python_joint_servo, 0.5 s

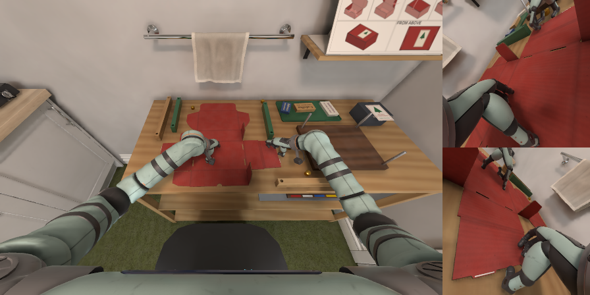R joints 21 35 -12 90 81 -72 -15, 500 -247 0, 7 7 -100, 68 73 10, 27, tips 11 12 91, 13 66 91, 5 37 62. L joints 35 22 -42 97 47 -82 46, 479 36 10, -1 1 -100, -85 52 2, 61, tips 12 9 102, 13 -91 103, 5 -37 63. Torso joints 285. Base. Head 0 50. Camera 108 -1 584, 58 0 -82, 0 -100 0
right.servo_j([0.362, 0.610, -0.210, 1.566, 1.411, -1.263, -0.270])
right.gripper.move(0.027)
right.move_thumb(0.011, 0.012, 0.091)
right.move_index(0.013, 0.066, 0.091)
right.move_middle(0.005, 0.037, 0.062)
left.servo_j([0.619, 0.379, -0.727, 1.687, 0.821, -1.424, 0.803])
left.gripper.move(0.061)
left.move_thumb(0.012, 0.009, 0.102)
left.move_index(0.013, -0.091, 0.103)
left.move_middle(0.005, -0.037, 0.063)
torso.move(0.285)
base.move(0.000, 0.000, 0.000)
head.move(0.001, 0.872)

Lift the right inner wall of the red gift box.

right.servo_j([0.347, 0.624, -0.189, 1.586, 1.439, -1.247, -0.288])
right.move_thumb(0.015, 0.013, 0.090)
right.move_middle(0.005, 0.036, 0.063)
left.servo_j([0.611, 0.375, -0.733, 1.675, 0.802, -1.402, 0.800])
left.gripper.move(0.046)
left.move_thumb(0.017, 0.006, 0.102)
left.move_index(0.014, -0.091, 0.102)
left.move_middle(0.005, -0.037, 0.062)
